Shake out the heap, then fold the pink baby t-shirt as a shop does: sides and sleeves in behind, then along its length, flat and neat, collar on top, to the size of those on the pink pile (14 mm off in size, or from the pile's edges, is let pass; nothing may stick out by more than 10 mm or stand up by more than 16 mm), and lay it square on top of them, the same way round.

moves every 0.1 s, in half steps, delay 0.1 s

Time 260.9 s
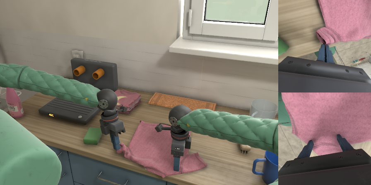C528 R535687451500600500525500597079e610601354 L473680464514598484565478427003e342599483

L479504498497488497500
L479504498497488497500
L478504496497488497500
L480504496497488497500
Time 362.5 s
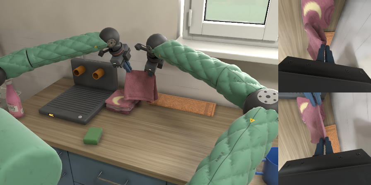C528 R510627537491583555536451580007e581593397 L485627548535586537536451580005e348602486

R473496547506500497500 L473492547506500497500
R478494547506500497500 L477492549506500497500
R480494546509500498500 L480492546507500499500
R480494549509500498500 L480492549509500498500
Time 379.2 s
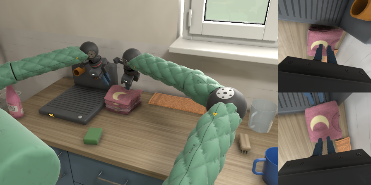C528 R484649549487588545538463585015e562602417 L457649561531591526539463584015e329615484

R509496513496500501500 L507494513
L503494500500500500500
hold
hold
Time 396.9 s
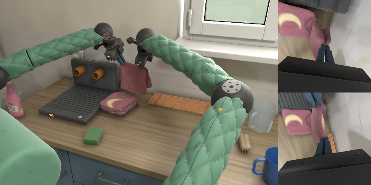C528 R503626556491583556539451578003e565594412 L479626568536585538539450577005e350605487

R570498484503498497500 L570498482504498496500e560500510
R573498485503498497500 L570498482504498496500
R567498484506498497500 L567496484504498496500
R564500487506498497500 L564500487
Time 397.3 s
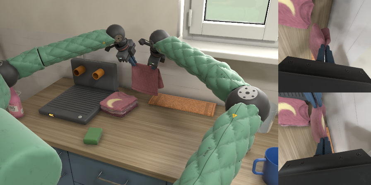C528 R518626553493581558537449577003e573596405 L493626565537584540537447576005e360603489

R563502488504500496500 L561502487506500497500
R560506491504500496500 L558508490506500497500
R557512491506498497500e522524488 L557514491506498497500
R556522492506498497500 L556522489506498497500
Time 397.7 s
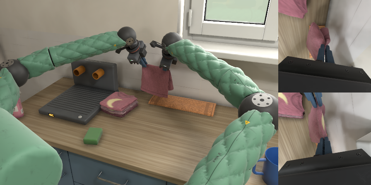C528 R531627551494579561535445576003e581599400 L507628564538582543536444575005e370603490

R557530491507500496500 L554530491507498496500
R556538492507500496500 L554536491506500495500
R551538494506498497500 L551538494504500496500e554524505
R540530496503498497500 L541530495506500497500
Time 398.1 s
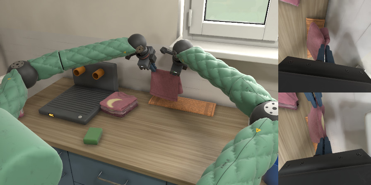C528 R543634550495576564534440573003e587603395 L518634562540579546533440573005e379606491

R527520497503500497500 L527518494
R512508495 L512508495
R502500496
hold
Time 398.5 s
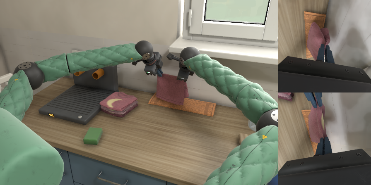C528 R550640550496575566532439572003e590606392 L525640562541578548533438572005e384607491

hold
R499498499
hold
R497498500 L496496498
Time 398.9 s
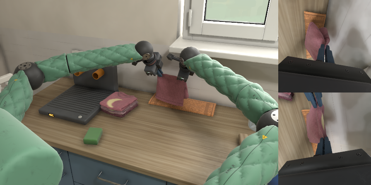C528 R550640550496575566532439572003e590606392 L525640562541578548533438572005e384607491

hold
L497496500
hold
hold
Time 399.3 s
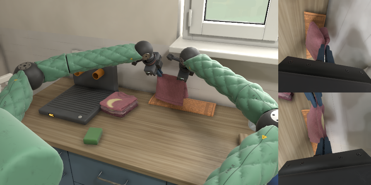C528 R550640550496575566532439572003e590606392 L525640562541578548533438572005e383607491

hold
hold
hold
hold
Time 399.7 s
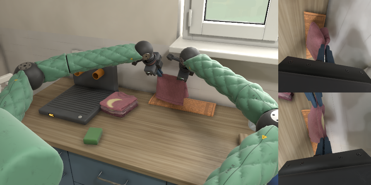C528 R550640550496575566532439572003e590606392 L525640562541578548533438572005e384607491

hold
hold
hold
hold
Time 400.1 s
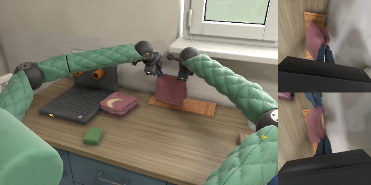C528 R550640550496575566532439572003e590606392 L525640562541578548533438572005e384607491

hold
hold
hold
hold
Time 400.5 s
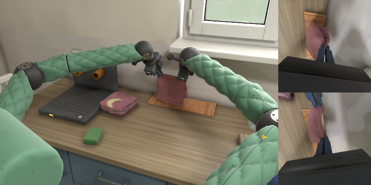C528 R550640550496575566532439572003e590606392 L525640562541578548533438572005e384607491

hold
hold
hold
hold
